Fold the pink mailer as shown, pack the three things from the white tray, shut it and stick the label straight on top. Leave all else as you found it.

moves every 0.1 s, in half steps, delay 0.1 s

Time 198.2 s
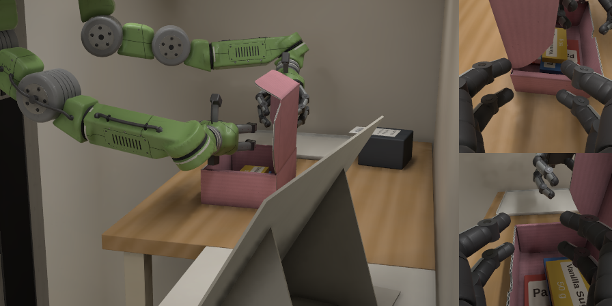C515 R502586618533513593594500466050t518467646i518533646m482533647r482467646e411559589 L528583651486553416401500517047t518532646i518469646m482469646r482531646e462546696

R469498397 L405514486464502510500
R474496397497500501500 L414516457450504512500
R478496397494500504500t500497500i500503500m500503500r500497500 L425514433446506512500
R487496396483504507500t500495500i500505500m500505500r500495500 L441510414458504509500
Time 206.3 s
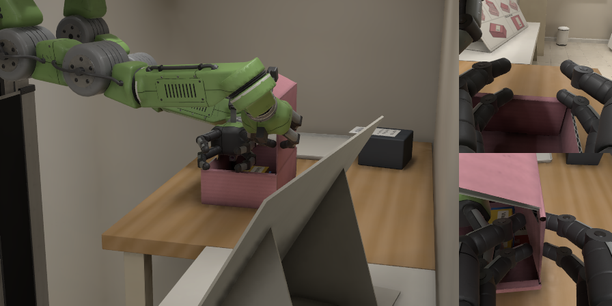C515 R525580590528553580595499468011t518483645i518511644m482512644r482489644e438544573 L497591590482511402402500519050t518533646i518467646m482467647r482533646e441562681

R498500490t500482501i500523501m500520501r500482502 Lr500499500
R497500492t500475501i500528502m500523502r500477503
R498500495t500477500i500518501r500483502
R498500495t500483499i500508501
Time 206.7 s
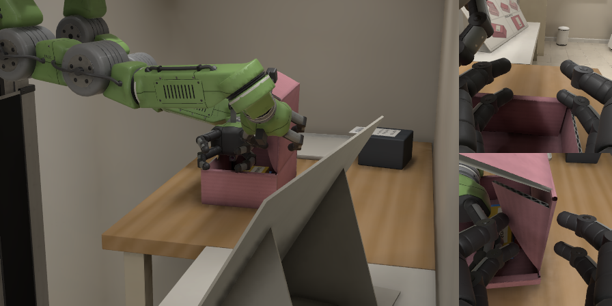C515 R524580588528553580595499468057t518461646i518534646m482532646r482470646e438544572 L497591589482511402402500519050t518533646i518467646m482467647r482533646e441562681

R499500493
R497500492t500497500r500498500
R497500492t500502501
R497502492t500505501
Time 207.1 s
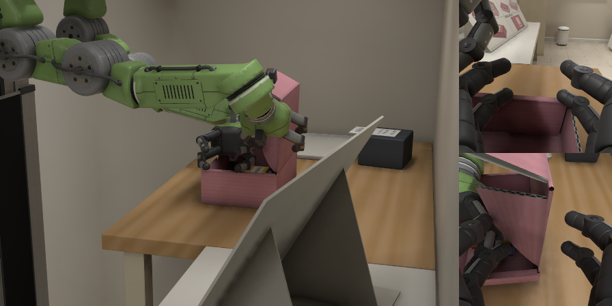C515 R524580586528553580595499468073t518449645i518538646m482537646r482463647e439543571 L497591589482511402402500519050t518533646i518467646m482467647r482533646e441562681

R497502492t500507501
R495502491t500507501 Lr500499500
R487506490t500507501 Lr500499501
R483508485t500506500
